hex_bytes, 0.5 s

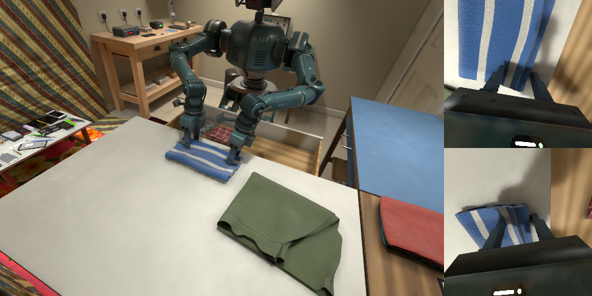R -81 498 654, -4 99 -11, 40 11 91, 58. L 77 496 573, -18 98 -3, 44 11 89, 56. Base. Camera 1275, 4 62 78, 100 -7 0

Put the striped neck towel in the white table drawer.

80A7AA7FE8227FA7FD9437F87B580781C803805989800800800
